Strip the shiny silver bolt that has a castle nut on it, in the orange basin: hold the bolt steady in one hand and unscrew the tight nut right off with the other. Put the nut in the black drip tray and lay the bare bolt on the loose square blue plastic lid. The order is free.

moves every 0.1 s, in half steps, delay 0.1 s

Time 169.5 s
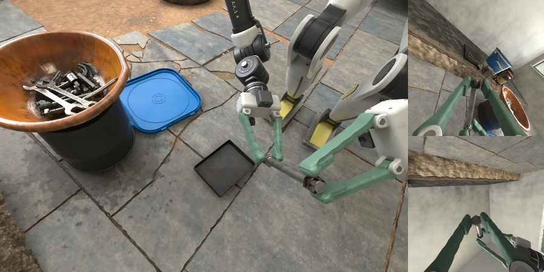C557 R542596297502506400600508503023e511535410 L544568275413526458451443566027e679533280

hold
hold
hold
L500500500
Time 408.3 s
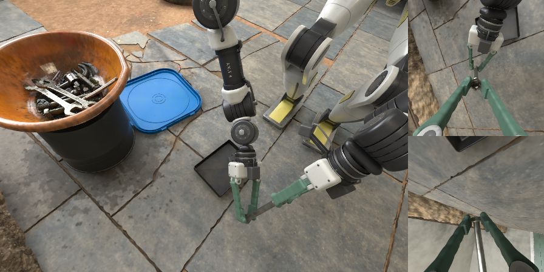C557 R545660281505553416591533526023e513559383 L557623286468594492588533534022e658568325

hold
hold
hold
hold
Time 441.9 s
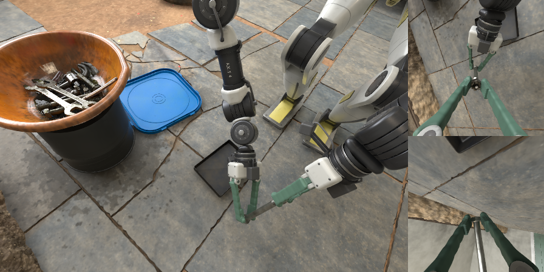C557 R544661281505554416591533526023e513559383 L557622286469595492588532534022e659568323

hold
hold
hold
hold
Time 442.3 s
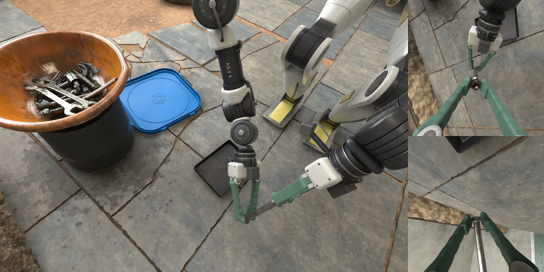C557 R544661281505554416591533526023e513559383 L557622286469595492588532534022e659568323

hold
hold
hold
hold
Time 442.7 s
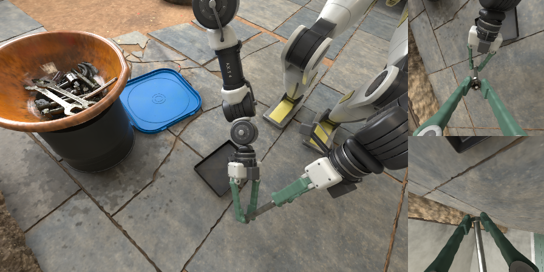C557 R544661281505554416591533526023e513559383 L557622286469595492588532534022e659568323

hold
hold
hold
hold
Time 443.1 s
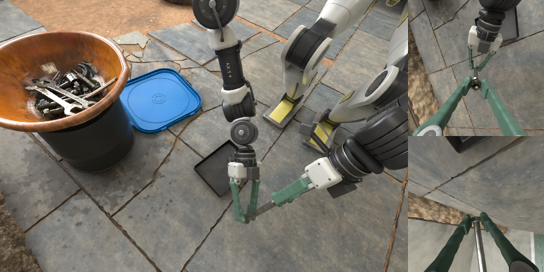C557 R544661281505554416591533526023e513559383 L557622286469595492588532534022e659568323

hold
hold
hold
hold
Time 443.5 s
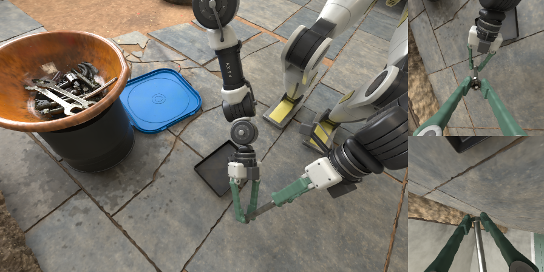C557 R544661281505554416591533526023e513559383 L557622286469595492588532534022e659568323

hold
hold
hold
hold
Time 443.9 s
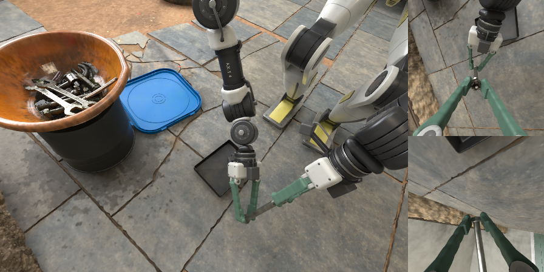C557 R544661281505554416591533526023e513559383 L557622286469595492588532534022e659568323

hold
hold
hold
hold
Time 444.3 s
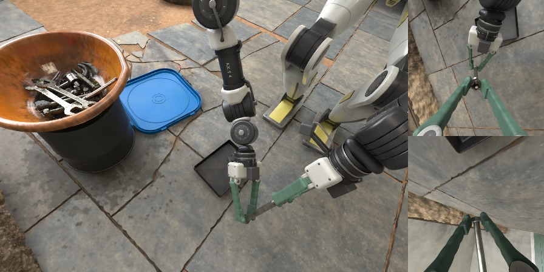C557 R544661281505554416591533526023e513559383 L557622286469595492588532534022e659568323

hold
hold
hold
hold
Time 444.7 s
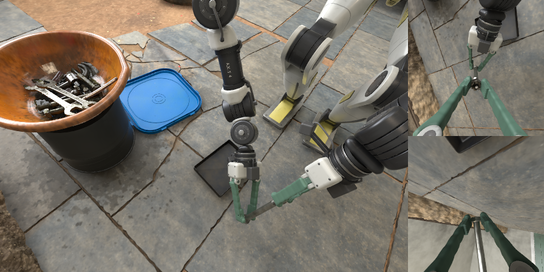C557 R544661281505554416591533526023e513559383 L557622286469595492588532534022e659568323

hold
hold
hold
hold
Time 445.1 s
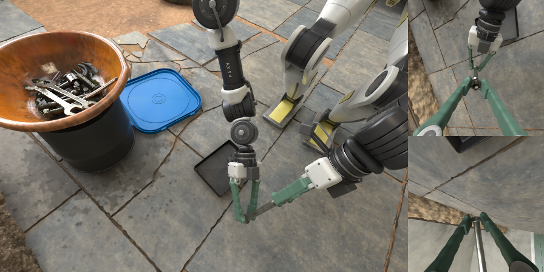C557 R544661281505554416591533526023e513559383 L557622286469595492588532534022e659568323

hold
hold
hold
hold
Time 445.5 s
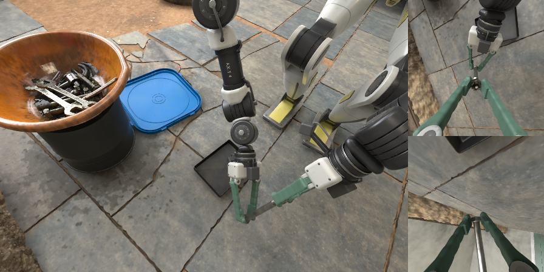C557 R544661281505554416591533526023e513559383 L557622286469595492588532534022e659568323

hold
hold
hold
hold
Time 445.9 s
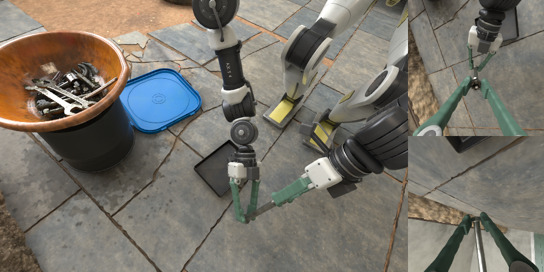C557 R544661281505554416591533526023e513559383 L557622286469595492588532534022e659568323

hold
hold
hold
hold
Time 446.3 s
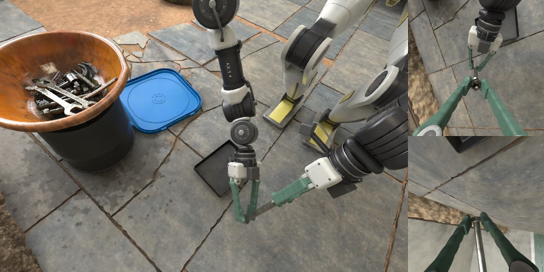C557 R544661281505554416591533526023e513559383 L557622286469595492588532534022e659568323

hold
hold
hold
hold
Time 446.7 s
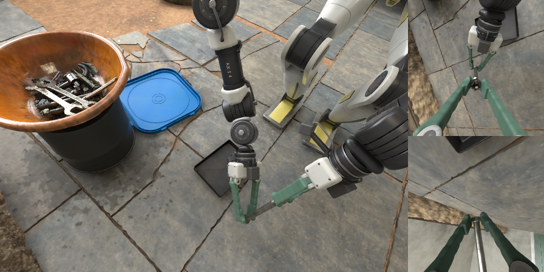C557 R544661281505554416591533526023e513559383 L557622286469595492588532534022e659568323

hold
hold
hold
hold
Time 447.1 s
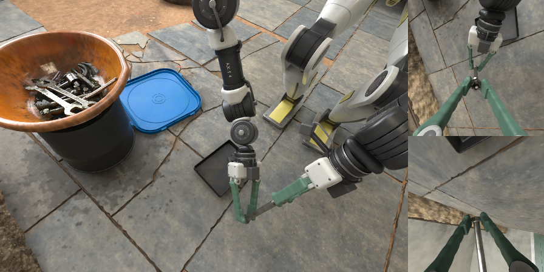C557 R544661281505554416591533526023e513559383 L557622286469595492588532534022e659568323

hold
hold
hold
hold
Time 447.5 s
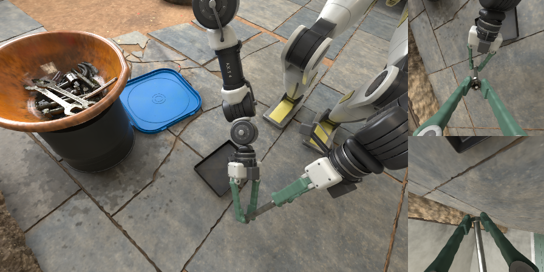C557 R544661281505554416591533526023e513559383 L557622286469595492588532534022e659568323

hold
hold
hold
hold
